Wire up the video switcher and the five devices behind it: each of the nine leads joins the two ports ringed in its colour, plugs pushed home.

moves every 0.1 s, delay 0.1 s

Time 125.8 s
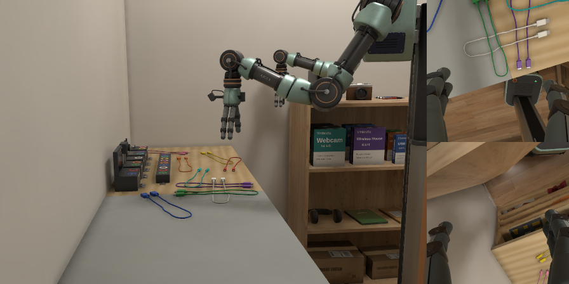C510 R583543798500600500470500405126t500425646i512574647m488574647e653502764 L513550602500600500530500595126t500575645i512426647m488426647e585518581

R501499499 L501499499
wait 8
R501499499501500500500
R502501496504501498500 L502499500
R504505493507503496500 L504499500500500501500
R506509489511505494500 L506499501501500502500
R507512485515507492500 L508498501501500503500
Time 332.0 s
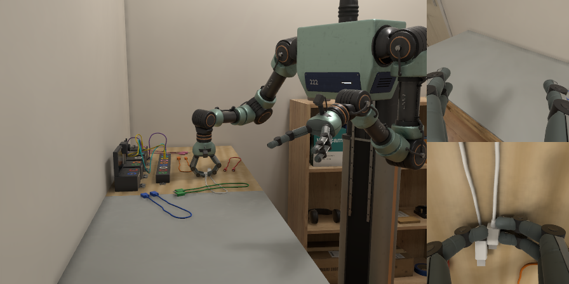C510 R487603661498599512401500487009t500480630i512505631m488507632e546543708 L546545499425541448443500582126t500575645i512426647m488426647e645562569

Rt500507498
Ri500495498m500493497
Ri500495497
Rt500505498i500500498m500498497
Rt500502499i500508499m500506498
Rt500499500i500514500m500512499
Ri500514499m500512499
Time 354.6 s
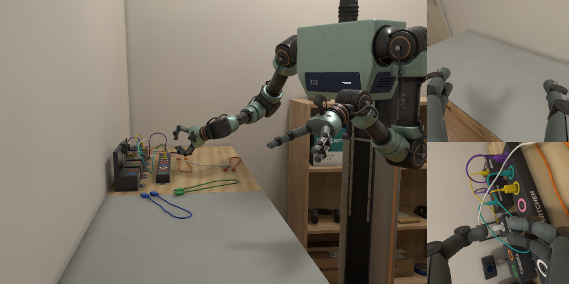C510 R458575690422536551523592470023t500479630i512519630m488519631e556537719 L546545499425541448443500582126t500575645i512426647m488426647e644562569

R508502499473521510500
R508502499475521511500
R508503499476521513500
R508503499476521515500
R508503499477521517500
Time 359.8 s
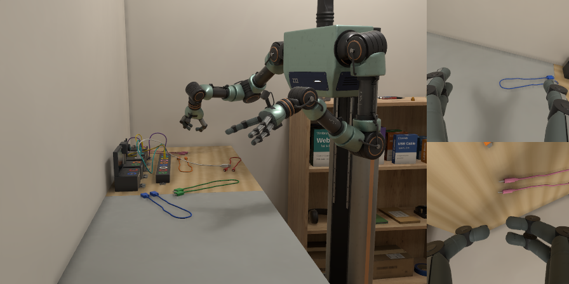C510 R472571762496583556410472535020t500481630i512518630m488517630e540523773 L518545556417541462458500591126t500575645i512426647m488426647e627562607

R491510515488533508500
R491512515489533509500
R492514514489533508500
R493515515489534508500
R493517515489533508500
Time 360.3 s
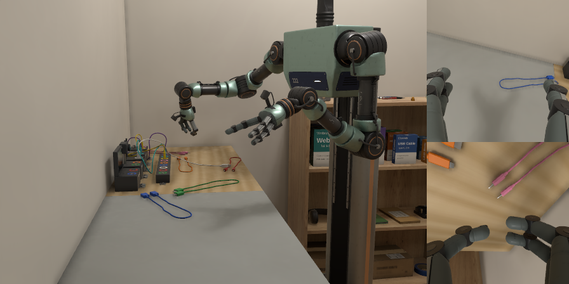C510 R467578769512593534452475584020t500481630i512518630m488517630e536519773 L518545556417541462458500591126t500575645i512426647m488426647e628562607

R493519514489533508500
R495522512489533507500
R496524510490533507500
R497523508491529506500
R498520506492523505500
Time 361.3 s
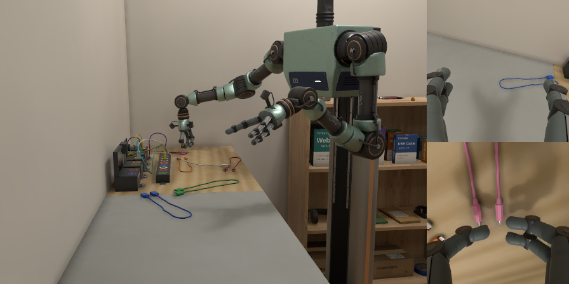C510 R463596777508600496534501594020t500481630i512518630m488517630e535520772 L518545556417541462458500591126t500575645i512426647m488426647e628562607

hold
hold
hold
R496504506501500500500
R491510511
R493513507
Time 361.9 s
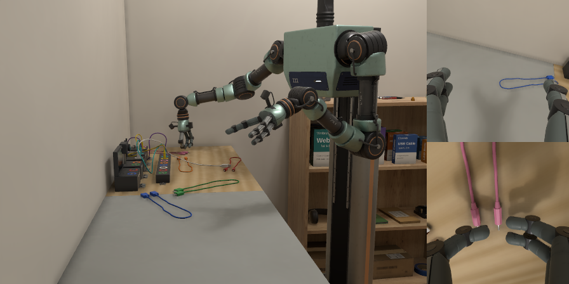C510 R461598779508600497534500594020t500481630i512518630m488517630e532523768 L518545556417541462458500591126t500575645i512426647m488426647e628562607

R498511502
R501506500
R502502500501499501500
R503501504501496501500
R504503508500493500500
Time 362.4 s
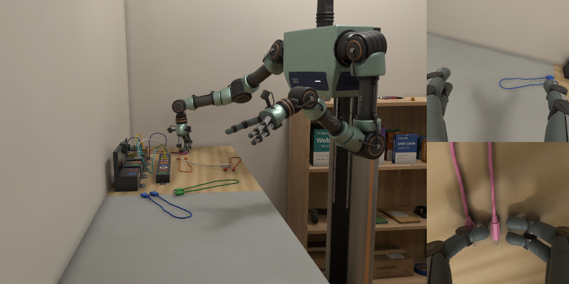C510 R460602780508600498532500595020t500481629i512518630m488517630e531524766 L518545556417541462458500591126t500575645i512426647m488426647e628562607

R505504510500492500500
R505506509500492500500
hold
R501503500501500500500
R501500498
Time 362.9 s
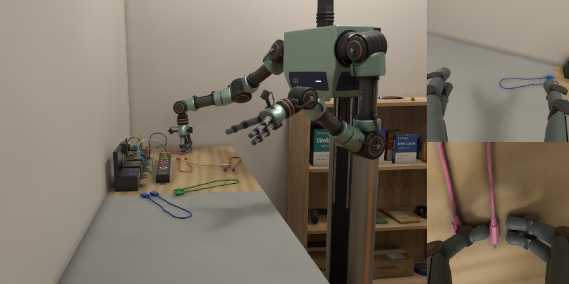C510 R461604784508600498523500597019t500481629i512517629m488517630e531524766 L518545556417541462458500591126t500575645i512426647m488426647e627562607

R501500498
Ri500501502
hold
Rt500504500i500497501m500496500
Rt500505500i500496501m500495500
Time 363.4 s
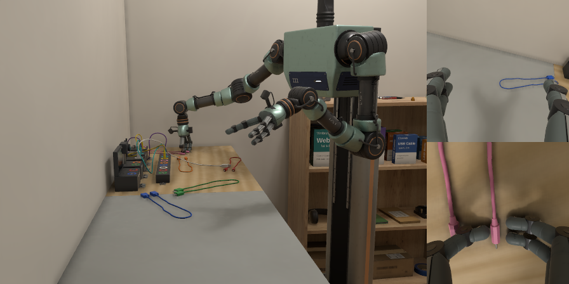C510 R461604783508600499524499597018t500482629i512518630m488517630e531524766 L518545556417541462458500591126t500575645i512426647m488426647e627562607

Ri500496501m500495500
Rt500503500i500496501m500495500
Rt500503500i500496501m500495500
Ri500496501m500498500
Rt500498500i500496501m500501500
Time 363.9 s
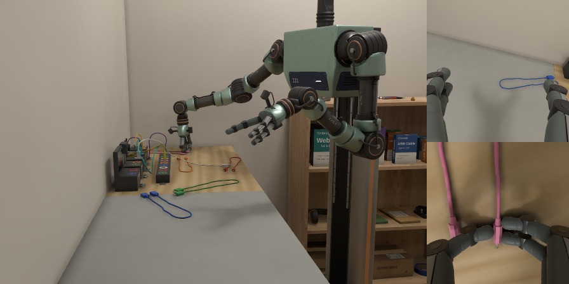C510 R461604783508600499524499597008t500487629i512512630m488511631e531524766 L518545556417541462458500591126t500575645i512426647m488426647e627562607

Rt500500499i500501500m500498499
Rt500503498i500499499m500496498
Rt500505498
hold
R501497499i500498500m500496499
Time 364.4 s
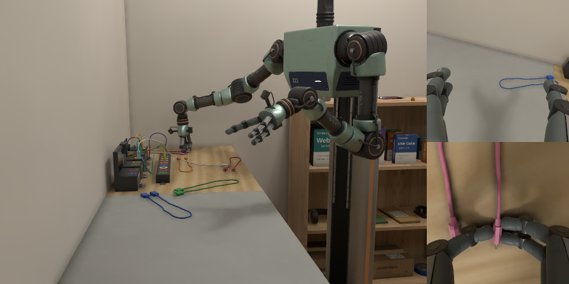C510 R461604783508600499524499597007t500487629i512512629m488510630e531524766 L518545556417541462458500591126t500575645i512426647m488426647e627562607

R502494499i500497500
R502490499i500497499m500496498
R501487499t500504498i500496499m500496498
R501490499
Rt500503499i500498499m500497499
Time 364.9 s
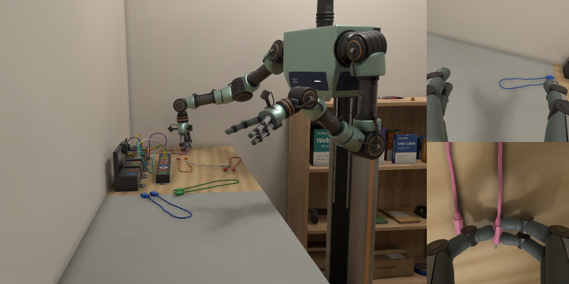C510 R461600783508600499524499597006t500487629i512511630m488510631e532523768 L518545556417541462458500591126t500575645i512426647m488426647e628562607

hold
hold
R502492499497497500500t500507496i500495497m500494496
R504485497493493501500t500512493i500491495m500490494
R506477491489489502500t500515490i500488493m500487492
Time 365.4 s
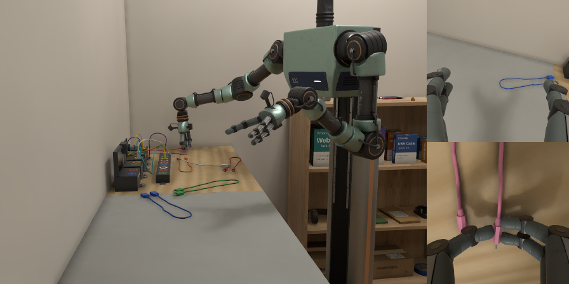C510 R461597782508600494519504598005t500488629i512511630m488509631e533520770 L518545556417541462458500591126t500575645i512426647m488426647e628562607

R508473482484485503500t500514491
R510469467479481504500t500515490i500487493m500486492
R511469453476478505500t500517488i500486492m500485491
R510472442475477508500t500519486i500484490m500483489
R508475435474477511500i500483490m500482489
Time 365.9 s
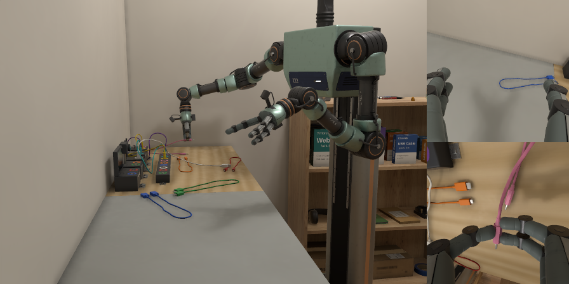C510 R466583763507592462484539591004t500489629i512510630m488509630e538507780 L518545556417541462458500591126t500575645i512426647m488426647e628562607

R506479432475480515500t500519485
R502484432476483518500
R497487432479487523500
R492489432481491528500
R488493436485496532500
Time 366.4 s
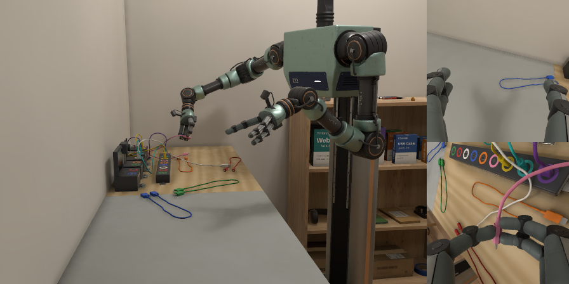C510 R465575727494571430443555561003t500489629i512510630m488509630e540502783 L518545556417541462458500591126t500575645i512426647m488426647e627562607

R484497443489502535500
R482500455493509535500
R482502464494514534500
R483505475496518531500
R485506482497521529500
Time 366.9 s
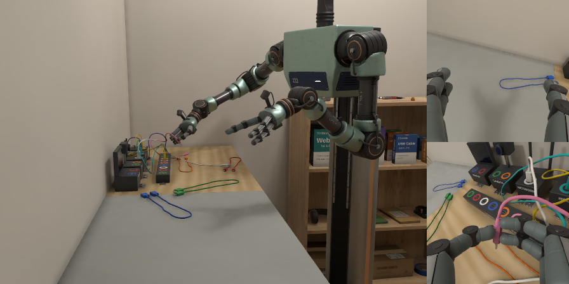C510 R455575705447545428429523566003t500489629i512510630m488509630e551518780 L518545556417541462458500591126t500575645i512426647m488426647e627562607

R487506487499523525500
R489506490499524522500
R489505493500524518500
R490507496502524515500
R490509497504526512500
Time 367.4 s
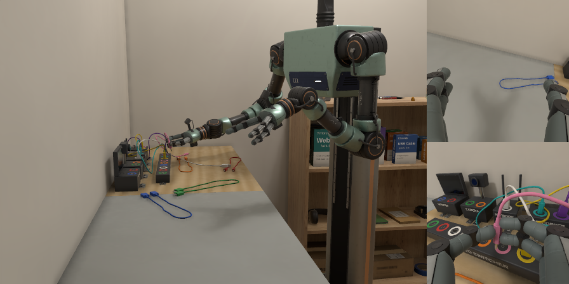C510 R447578701411517459458501591003t500489629i512510630m488509630e567547760 L518545556417541462458500591126t500575645i512426647m488426647e627562607

R490511496505527510500
R492510495505525507500
R495509494505522504500
R497506495504517502500
R499504496504513501500
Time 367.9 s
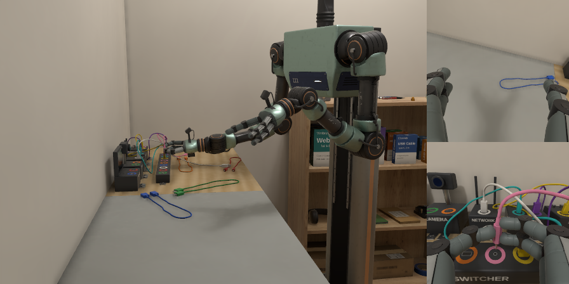C510 R442583699400508500499489599003t500489629i512510630m488509630e571560731 L518545556417541462458500591126t500575645i512426647m488426647e627562607

R500502499502507501500
hold
hold
hold
hold
hold
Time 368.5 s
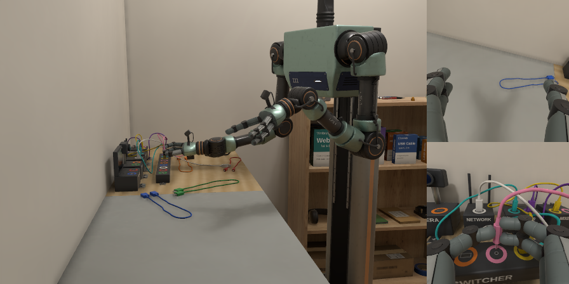C510 R442584699400507506505488599003t500489629i512510630m488509630e571561727 L518545556417541462458500591126t500575645i512426647m488426647e627562607

R501499501
hold
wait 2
R500502501500497500500
R500505502500494499500
R501506502
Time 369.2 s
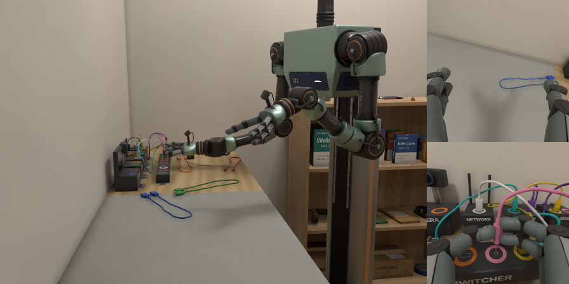C510 R442585700400507504503488599003t500489629i512510630m488509630e571561729 L518545556417541462458500591126t500575645i512426647m488426647e627562607

R501504501499498500500
R500504500
R498502500
R499502500
R500503500
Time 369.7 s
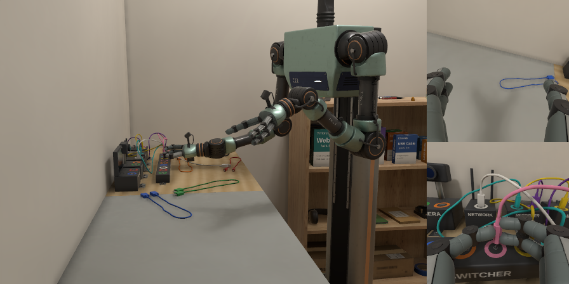C510 R442587700400508500500488599003t500489629i512510630m488509631e570561729 L518545556417541462458500591126t500575645i512426647m488426647e627562607

hold
hold
hold
R501503501
R501505501
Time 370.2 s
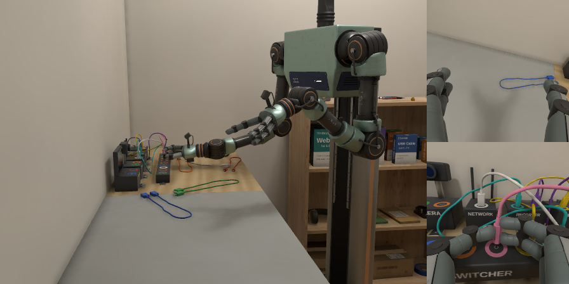C510 R442588699400508500500488599003t500489629i512510630m488509631e570561729 L518545556417541462458500591126t500575645i512426647m488426647e627562607

R501506501
R501507501
R500506501
R501508501
R501509501
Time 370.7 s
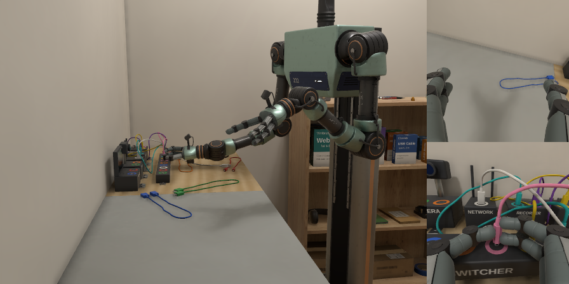C510 R442589699400507501500488599003t500489629i512510630m488509631e570561728 L518545556417541462458500591126t500575645i512426647m488426647e627562607

R500510501500500499500
R500510501
hold
hold
R501511501
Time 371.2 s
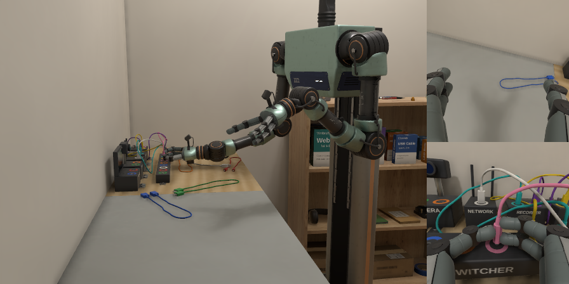C510 R442590699400507501500488599003t500489629i512510630m488509631e569561728 L519545556417541462458500591126t500575645i512426647m488426647e627562607

R500509500
R500511500
R500512501
hold
hold
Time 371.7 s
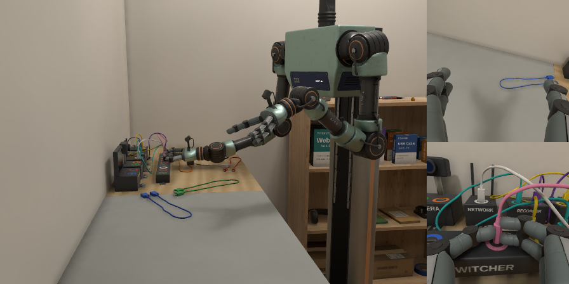C510 R442590699400506501500488599003t500489629i512510630m488509630e569561727 L519545556417541462458500591126t500575645i512426647m488426647e627562607

hold
R500506501
R500501501
R500499500
R500498500
hold
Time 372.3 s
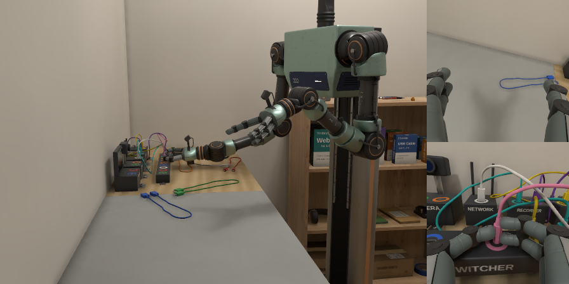C510 R442590699400508501500488599003t500489629i512510630m488509631e570561728 L518545556417541462458500591126t500575645i512426647m488426647e627563607

R500498500
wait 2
Rt500518487i500485491m500484490
R500499500t500508494i500494496m500493495
R501500500t500496499i500504499m500505499
R502499500t500492500i500508500m500509500
R505499500t500491501i500509500m500510500
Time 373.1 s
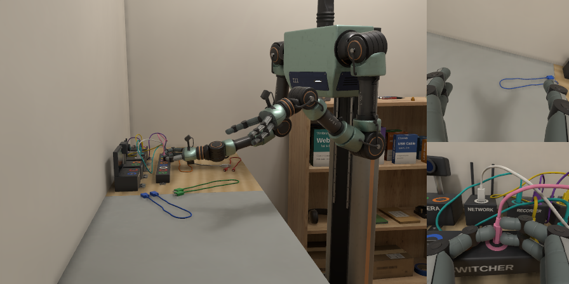C510 R442590699400508501500488599008t500487628i512512630m488511630e570561728 L518545556417541462458500591126t500575645i512426647m488426647e627562607

R510497500t500494501i500506501m500508501
R516494500t500498501i500502501m500503501
R520491501500499500500m500499500
R515492502500496500500t500501500m500499500
R508492503500491499500m500499500
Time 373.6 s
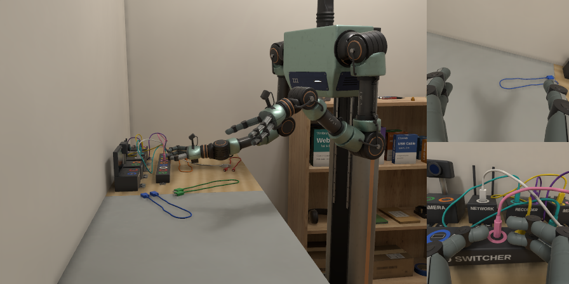C510 R448588699400508499498488599021t500480630i512518631m488519631e577560732 L518545556417541462458500591126t500575645i512426647m488426647e627562607

R505490505499486498500
R507489506500482496500
R509487505501478495500
R510485503501476493500
R509486502502476491500
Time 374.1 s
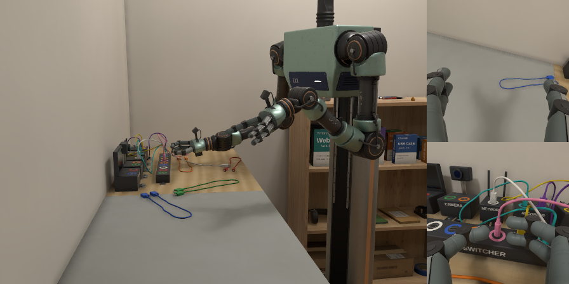C510 R452583701406515469468489594020t500481629i512518631m488518631e574549757 L518545556417541462458500591126t500575645i512426647m488426647e627562607

R508487500503477491500
R506489499503482492500
R504491499503487493500
R503494499503490494500
R503494499503490494500
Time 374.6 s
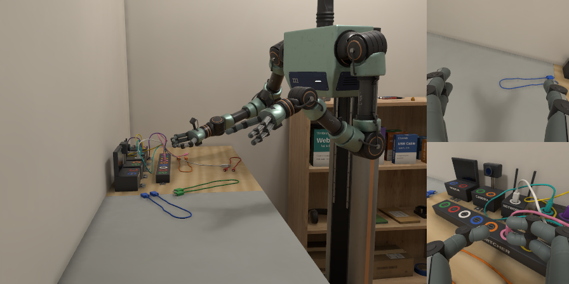C510 R455578701424530442437492577020t500481629i512518631m488518631e563532774 L518545556417541462458500591126t500575645i512426647m488426647e627562607

R504492500505488492500
R504488502507483488500
R505486507509479484500
R506485513510477481500
R509486519511479480500
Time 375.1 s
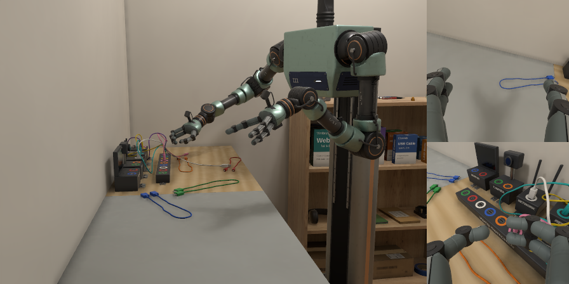C510 R458574702453551428417500555020t500481629i512518631m488518631e547511782 L518545556417541462458500591126t500575645i512426647m488426647e627562607

R511487525511481480500
R512490533512485481500
R512494543514488482500
R511499553518490483500
R508504560523493486500
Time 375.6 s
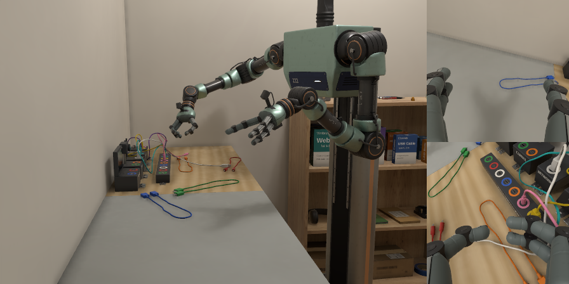C510 R464570720495576435408522532020t500481629i512518631m488518631e539503782 L518545556417541462458500591126t500575645i512426647m488426647e628562607

R504510562526497490500
R501516562528500494500
R499524560528502497500
R498532558529504499500
R498536547526504501500
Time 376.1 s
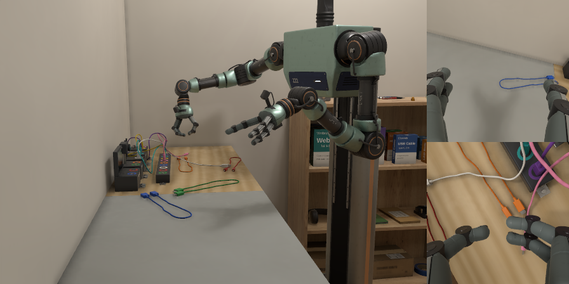C510 R464579754508597476411518541020t500481629i512518631m488518631e537510778 L518545556417541462458500591126t500575645i512426647m488426647e628562607

R499536534522503503500
R500532522517502503500
R501524511511501502500
R502516504507501502500
R502506501
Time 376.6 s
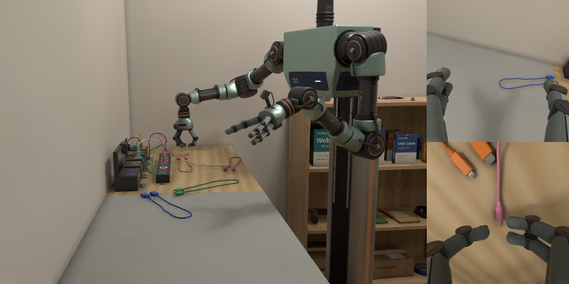C510 R463595768505600506413502549020t500481629i512518631m488518631e538521773 L518545556417541462458500591126t500575645i512426647m488426647e628562607

hold
R501499500
hold
R500503497
R497510493500499500500
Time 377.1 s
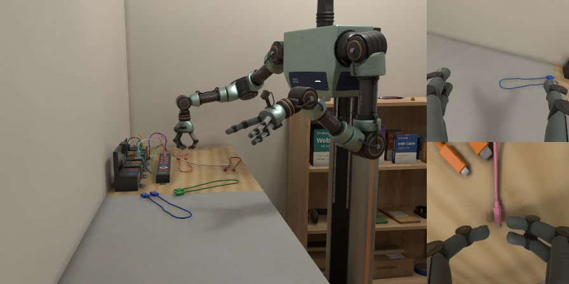C510 R463596769504600508413500549020t500481629i512518631m488518631e538522772 L518545556417541462458500591126t500575645i512426647m488426647e628562607

R496515491
R498514494
R501510498
R502507500
R501504500
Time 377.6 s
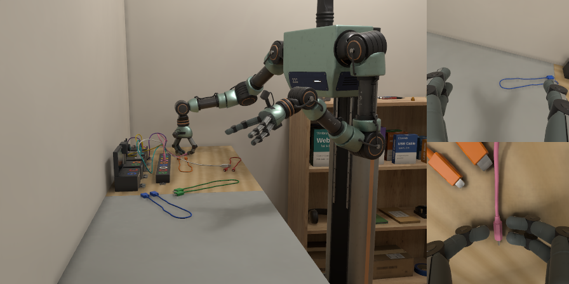C510 R462603766505600508412500548020t500481629i512518631m488518631e537529767 L518545556417541462458500591126t500575645i512426647m488426647e627562607

R501502500
hold
hold
Rt500504500i500496501m500495500
hold
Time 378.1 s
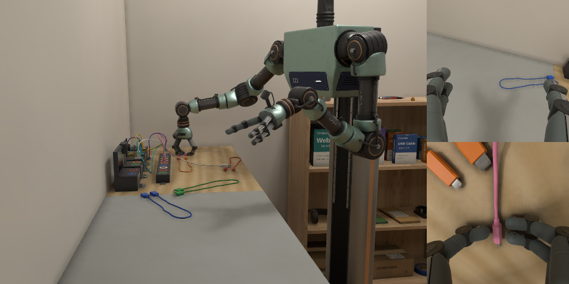C510 R462604766504600508412500548018t500482629i512517629m488517631e537529767 L518545556417541462458500591126t500575645i512426647m488426647e627562607

Rt500504500m500495500
Rt500503500i500496501m500495500
Rt500503500i500496501m500495500
Rt500503500i500496501m500495500
Rt500498500i500496501m500500499
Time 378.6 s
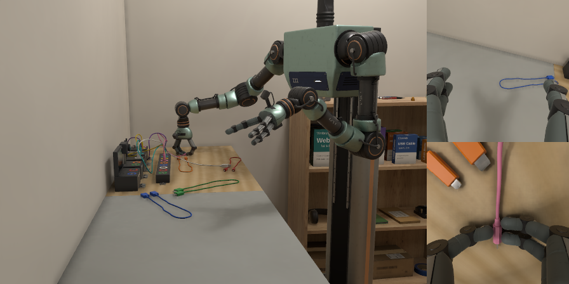C510 R462604766504600508412500548008t500486629i512511630m488511631e537529767 L518545556417541462458500591126t500575645i512426647m488426647e627562607

Rt500500499i500501500m500499498
Rt500503498i500499499m500497498
Rt500505498
R502499499
R502496499i500498500m500497499
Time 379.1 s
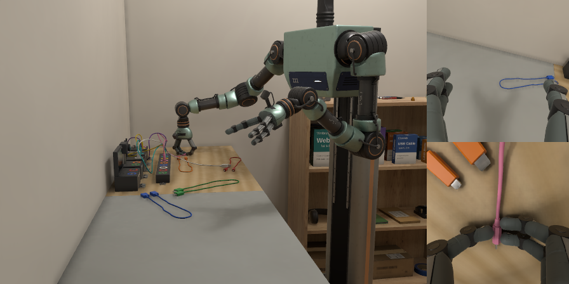C510 R462604766504600508412500548007t500487629i512511629m488510630e537529767 L518545556417541462458500591126t500575645i512426647m488426647e627562607

R502493499m500496499
R502489500i500497499
R502489500
R501493500
hold
